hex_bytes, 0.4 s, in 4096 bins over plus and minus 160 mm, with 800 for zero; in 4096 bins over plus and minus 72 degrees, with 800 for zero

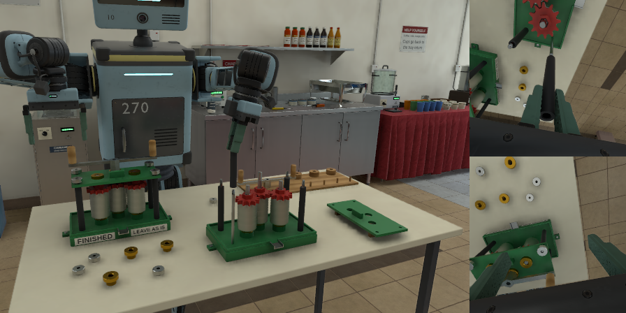R -445 213 930, 0 100 0, -92 1 -39, 110. L -1 233 935, -24 97 -10, 39 0 -92, 17. Base. Camera 540, 0 27 96, 100 -1 0

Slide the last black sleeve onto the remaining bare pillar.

80080080080080080000082E805884800800800FFF800800800
